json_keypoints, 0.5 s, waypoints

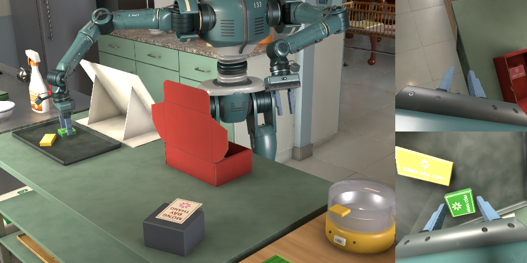R 101 -716 25, -3 5 -100, -96 -27 1, 71. L 556 12 165, 40 1 -92, 1 -100 -1, 32. Base. Camera 2217 -669 777, -91 21 -36, 23 97 -3
{"right": {"points": [103.7, -722.3, 144.3, 144.6, -703.9, 24.0, 56.5, -728.2, 25.1]}, "left": {"points": [508.4, 11.3, 275.1, 556.0, -13.8, 164.7, 555.7, 38.7, 165.1]}, "base": [0.0, 0.0, 0.000]}

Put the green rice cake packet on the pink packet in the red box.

{"right": {"points": [103.9, -723.0, 143.9, 141.8, -705.3, 23.6, 59.6, -728.1, 24.6]}, "left": {"points": [506.9, 11.3, 274.7, 556.0, -14.1, 165.0, 555.4, 38.4, 165.1]}, "base": [0.0, 0.1, 0.000]}
